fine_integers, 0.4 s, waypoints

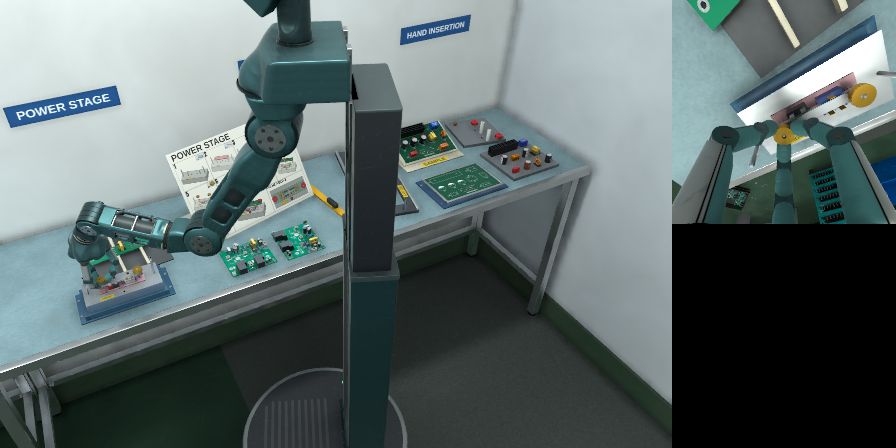R 578 -107 84, 0 0 -100, -80 60 0, 19, tips 0 -18 152, 15 9 152, -16 9 152. Base. Camera 27 1038 1145, -5 -78 -62, -100 7 -1
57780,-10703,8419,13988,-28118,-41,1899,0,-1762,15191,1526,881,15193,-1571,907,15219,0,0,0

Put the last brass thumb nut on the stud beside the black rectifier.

57809,-10713,8450,13993,-28124,-25,2935,0,-2166,15213,1930,1120,15249,-1982,1150,15257,-3,0,-2
